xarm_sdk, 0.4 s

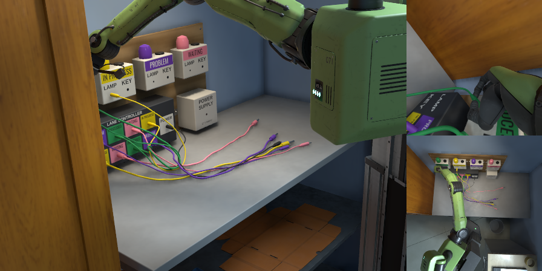R 612 -545 1040, 20 -48 -86, 85 52 -9, 0, tips 17 35 105, 20 56 108, 6 43 66, -10 41 58. Base. Camera 587 816 1455, -24 -90 -36, -96 28 -6
arm.set_servo_cartesian([611.5, -545.1, 1040.2, -174.1, 30.7, 124.4])
arm.set_gripper_position(0)
arm.move_thumb(17.4, 35.3, 105.3)
arm.move_index(19.9, 55.5, 107.5)
arm.move_middle(6.2, 43.5, 66.0)
arm.move_ring(-9.8, 41.0, 57.6)
base.move(0.0, 0.0, 0.0)

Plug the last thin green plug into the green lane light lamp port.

arm.set_servo_cartesian([612.0, -543.9, 1043.0, -174.7, 30.7, 124.1])
arm.move_thumb(18.5, 43.3, 101.5)
arm.move_index(20.5, 47.7, 102.8)
arm.move_middle(6.3, 44.5, 62.5)
arm.move_ring(-9.8, 42.4, 55.8)
base.move(-0.1, 0.0, 0.0)
